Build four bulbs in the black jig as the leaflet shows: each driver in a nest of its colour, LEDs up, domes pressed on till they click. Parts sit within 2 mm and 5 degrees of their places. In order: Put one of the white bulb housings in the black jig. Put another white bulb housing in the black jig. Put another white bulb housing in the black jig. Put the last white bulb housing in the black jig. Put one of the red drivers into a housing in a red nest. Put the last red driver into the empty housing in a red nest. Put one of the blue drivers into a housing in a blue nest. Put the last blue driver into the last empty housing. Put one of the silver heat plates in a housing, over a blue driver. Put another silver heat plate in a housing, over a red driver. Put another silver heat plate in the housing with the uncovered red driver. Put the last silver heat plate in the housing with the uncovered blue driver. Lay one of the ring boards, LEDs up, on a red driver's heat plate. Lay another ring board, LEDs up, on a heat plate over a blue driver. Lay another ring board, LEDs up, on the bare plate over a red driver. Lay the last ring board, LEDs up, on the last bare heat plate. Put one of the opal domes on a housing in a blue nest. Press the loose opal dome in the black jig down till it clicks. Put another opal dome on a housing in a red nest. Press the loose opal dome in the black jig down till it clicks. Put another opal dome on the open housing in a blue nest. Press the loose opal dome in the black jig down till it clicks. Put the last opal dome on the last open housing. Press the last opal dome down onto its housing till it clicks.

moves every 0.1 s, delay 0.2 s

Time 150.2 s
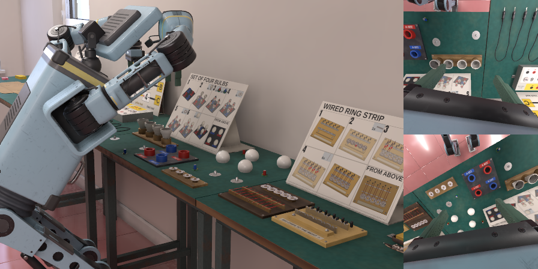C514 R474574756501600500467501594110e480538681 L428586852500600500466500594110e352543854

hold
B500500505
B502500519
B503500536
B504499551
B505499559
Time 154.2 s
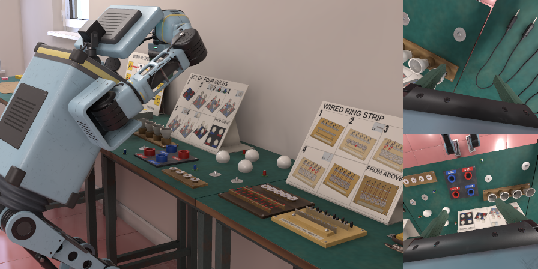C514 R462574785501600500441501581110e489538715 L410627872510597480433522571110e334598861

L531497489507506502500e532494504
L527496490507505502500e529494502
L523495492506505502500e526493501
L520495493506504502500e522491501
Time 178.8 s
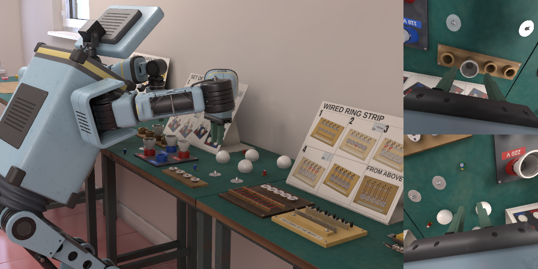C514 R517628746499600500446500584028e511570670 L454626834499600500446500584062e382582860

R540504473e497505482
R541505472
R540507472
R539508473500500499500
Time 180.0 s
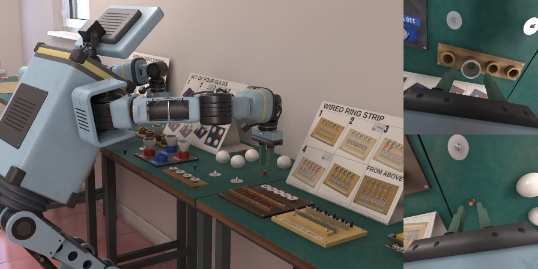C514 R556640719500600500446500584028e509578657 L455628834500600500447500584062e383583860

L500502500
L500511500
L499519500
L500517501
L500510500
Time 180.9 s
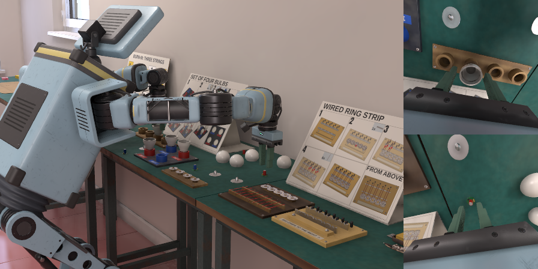C514 R556640719500600500446500584028e509578657 L454635834500600500447500585062e382587860

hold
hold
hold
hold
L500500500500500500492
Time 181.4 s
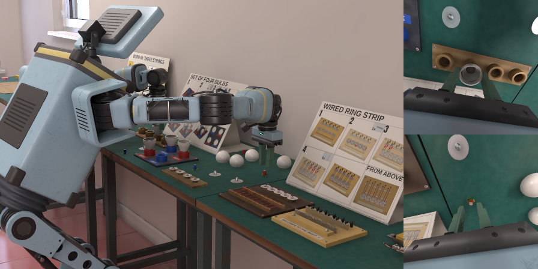C514 R556640719500600500446500584028e509578657 L454635834500600500447500585048e382587860

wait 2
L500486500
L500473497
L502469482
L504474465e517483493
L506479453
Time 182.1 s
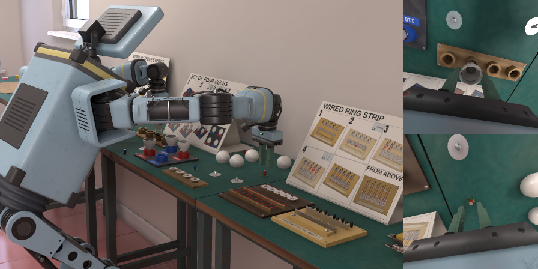C514 R556640719500600500446500584028e509578657 L454627833500600500446500584048e382584860

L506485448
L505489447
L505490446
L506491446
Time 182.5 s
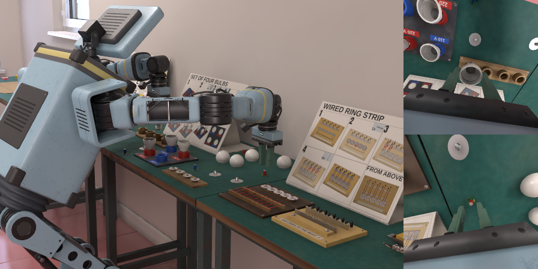C514 R556640719500600500446500584028e509578657 L457619812500600501446499584048e393579855

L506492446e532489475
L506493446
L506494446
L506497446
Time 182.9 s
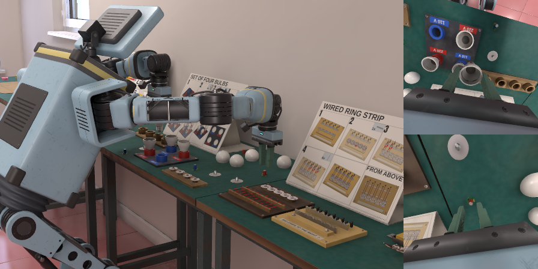C514 R556640719500600500446500584028e509578657 L459615788500600501446499584048e407575845

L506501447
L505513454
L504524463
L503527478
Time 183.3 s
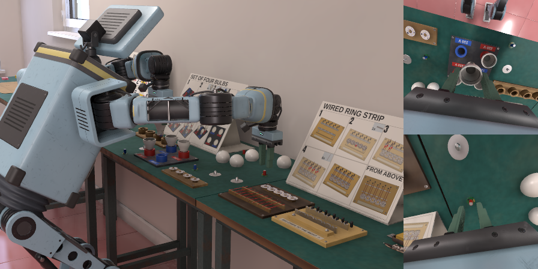C514 R556640719500600500446500584028e509578657 L462615764500600501446499584048e421572830

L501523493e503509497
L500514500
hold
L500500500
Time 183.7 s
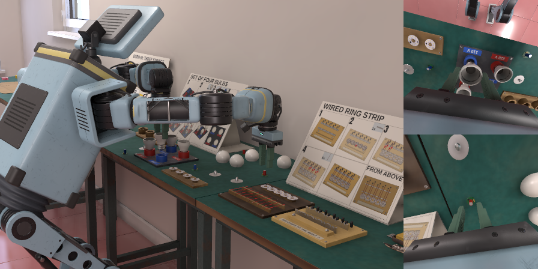C514 R556640719500600500446500584028e509578657 L463625756500600500446500584048e426577823

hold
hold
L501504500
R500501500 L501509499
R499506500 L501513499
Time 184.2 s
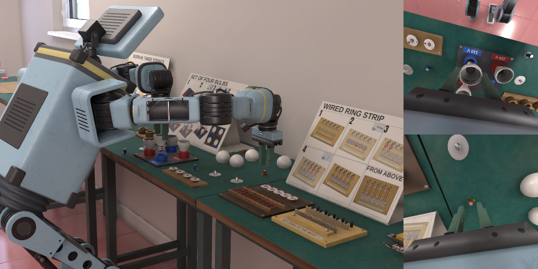C514 R556640719500600500446500584028e509578657 L463626756500600500446500584048e426577824

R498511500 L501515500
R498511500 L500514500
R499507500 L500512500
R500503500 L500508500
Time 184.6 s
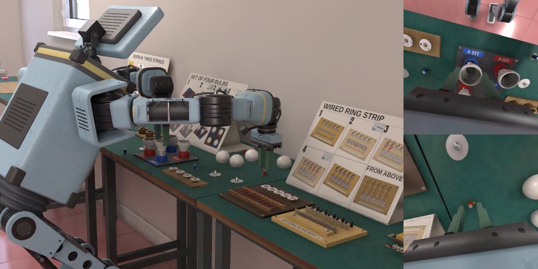C514 R555643719500600500446500584028e509579657 L463632756500600500447500585048e426580823

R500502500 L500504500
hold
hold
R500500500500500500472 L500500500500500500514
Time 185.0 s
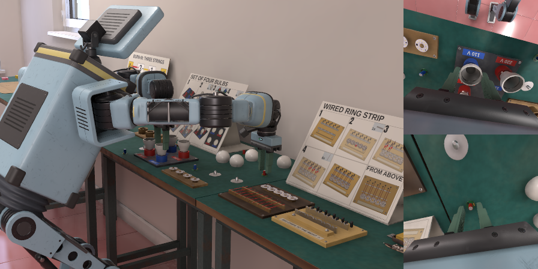C514 R555645719500600500446500584028e509580657 L463635756500600500447500584048e426582824

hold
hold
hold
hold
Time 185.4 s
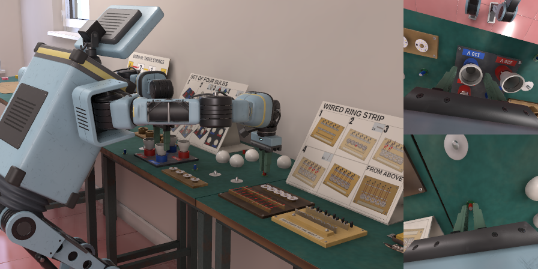C514 R555645719500600500446500584010e509580657 L463635756500600500447500584062e426582824

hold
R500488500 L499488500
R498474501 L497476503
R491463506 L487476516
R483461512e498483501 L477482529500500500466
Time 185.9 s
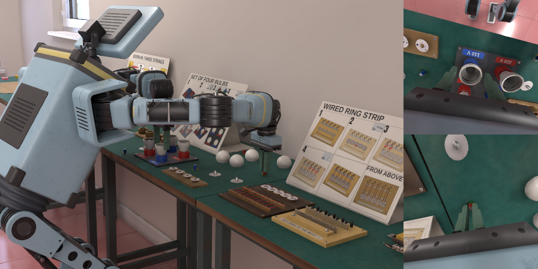C514 R555643719500600500446500584009e509579657 L463633756500600500447500584062e426581824

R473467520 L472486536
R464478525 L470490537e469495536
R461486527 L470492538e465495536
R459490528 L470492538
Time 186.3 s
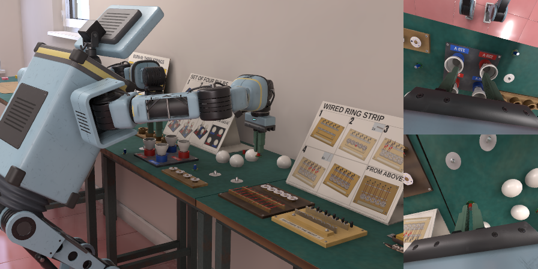C514 R548627724501600500446500584009e509573657 L454624767501600500446500584048e418578834

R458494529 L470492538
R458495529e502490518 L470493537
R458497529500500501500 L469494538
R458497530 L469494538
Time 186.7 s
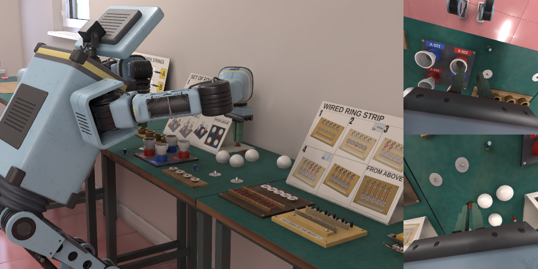C514 R530622736501600500446501584009e509570662 L441620784501600500446500584028e402576849

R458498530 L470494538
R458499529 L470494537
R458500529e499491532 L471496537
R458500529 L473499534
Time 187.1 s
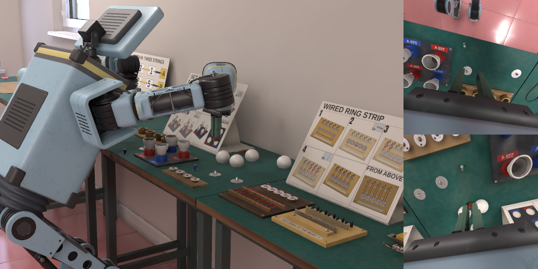C514 R511621750500600500447500585009e510567673 L428617800500600500446501584028e381577860

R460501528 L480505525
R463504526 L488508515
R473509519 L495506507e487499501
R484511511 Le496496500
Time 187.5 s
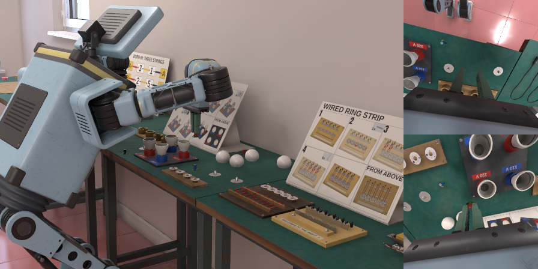C514 R493621763501600500447500585009e510564687 L416617815500600500446501584028e360580864

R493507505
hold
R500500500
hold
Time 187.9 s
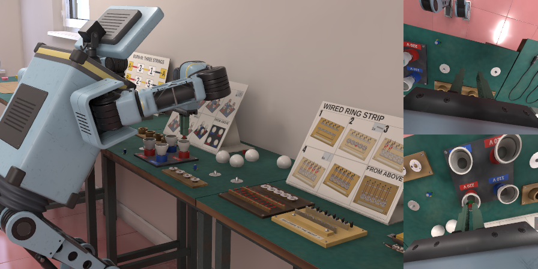C514 R484625769500600500446500584009e509565696 L415619816500600500447500585028e357580865

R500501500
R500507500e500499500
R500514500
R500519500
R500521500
